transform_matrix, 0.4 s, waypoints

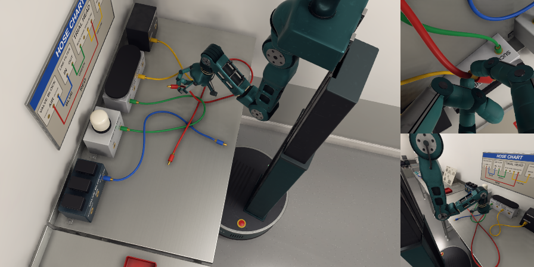R 411 18 116, 58 39 -72, 49 53 69, 20, tips 0 29 104, 12 7 149, -10 6 148. Base. Camera 5 755 1440, 16 -40 -90, -88 -47 5
matrix: -0.649 0.494 0.579 0.411 0.752 0.534 0.387 0.018 -0.118 0.686 -0.718 0.116; gripper: 0.020; thumb: 0.000 0.029 0.104; index: 0.012 0.007 0.149; middle: -0.010 0.006 0.148
base: 0.000 0.000 0.000

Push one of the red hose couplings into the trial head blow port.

matrix: -0.356 0.678 0.643 0.488 0.933 0.296 0.204 -0.068 -0.052 0.673 -0.738 0.095; gripper: 0.005; thumb: 0.000 0.029 0.105; index: 0.001 0.001 0.142; middle: 0.006 -0.004 0.137
